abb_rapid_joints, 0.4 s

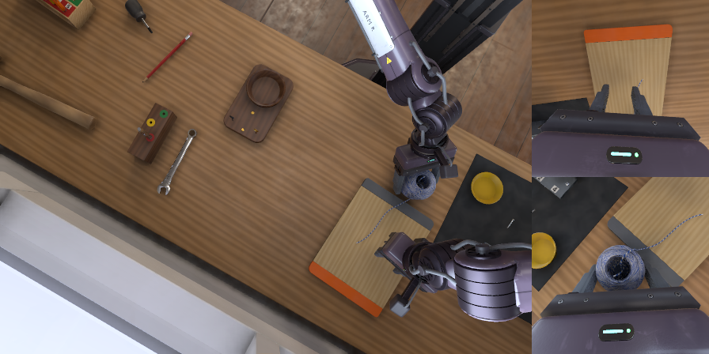R joints 13 15 -72 91 -7 -49 32, 340 137 30, 33 43 -84, 78 -62 -1, 78. L joints 69 32 -96 77 -64 -17 126, 528 166 88, 11 -1 -99, -11 -99 0, 41. Torso joints 929. Base. Camera 624 -96 838, -11 -6 -99, -60 80 1
T_ROB_R: MoveAbsJ [13.3,14.8,-71.9,90.5,-7.0,-49.4,31.7], vmax, fine, tool0;
T_ROB_R: g_MoveTo 78.2;
T_ROB_L: MoveAbsJ [69.3,32.3,-96.2,76.9,-63.8,-17.0,125.7], vmax, fine, tool0;
T_ROB_L: g_MoveTo 40.6;
Set_torso [929.3];
Set_base [0.0,0.0,0.0];

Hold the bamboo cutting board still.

T_ROB_R: MoveAbsJ [13.3,14.8,-71.9,90.6,-7.0,-49.5,31.7], vmax, fine, tool0;
T_ROB_R: g_MoveTo 69.7;
T_ROB_L: MoveAbsJ [66.0,26.8,-98.0,73.1,-60.1,-18.4,121.6], vmax, fine, tool0;
T_ROB_L: g_MoveTo 24.0;
Set_base [0.0,-0.1,0.0];
